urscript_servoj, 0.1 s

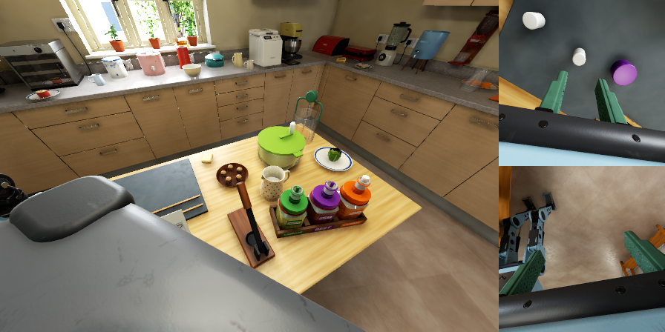R joints 17 103 9 116 -67 107 -151, 285 -460 351, -23 0 -97, 0 -100 0, 110. L joints 92 122 -113 86 -81 58 -140, 58 740 88, 0 0 -100, 98 -18 0, 40. Torso joints 494. Base. Head 26 44. Camera 118 36 622, 65 32 -70, 44 -90 0
servoj([0.2928, 1.7994, 0.1496, 2.0274, -1.1615, 1.8615, -2.6424]) # right
rq_move(0) # right
servoj([1.6120, 2.1241, -1.9748, 1.5008, -1.4069, 1.0192, -2.4449]) # left
rq_move(163) # left
set_torso([0.494])
set_base([0.000, 0.000, 0.0000])
set_head([0.4561, 0.7692])

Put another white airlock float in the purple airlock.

servoj([0.2827, 1.8024, 0.1507, 2.0257, -1.1629, 1.8559, -2.6449]) # right
servoj([1.6270, 2.1083, -2.0067, 1.4407, -1.3807, 1.0109, -2.4877]) # left
set_torso([0.495])
set_base([0.000, 0.000, -0.0001])
